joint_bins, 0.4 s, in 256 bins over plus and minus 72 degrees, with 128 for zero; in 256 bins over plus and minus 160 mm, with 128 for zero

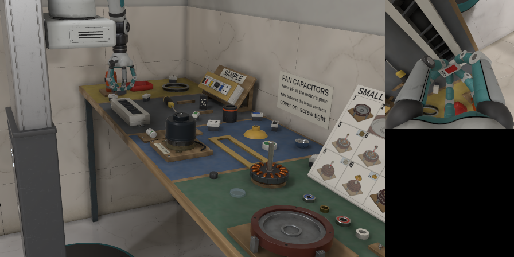R joints -55 48 117 -1 15 -35, 310 355 102, 0 -1 -100, 0 100 -1, 21, tips 0 -18 146, 28 -9 146, 11 15 146, -11 15 146, -28 -9 146. Torso joints 860. Base. Camera -216 -1415 544, 42 85 -32, 90 -43 2

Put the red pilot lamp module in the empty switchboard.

130 133 126 128 125 125 10 128 128 128 128 128 128 128 128 128 128 128 128 128 128 128 128 128 128 128
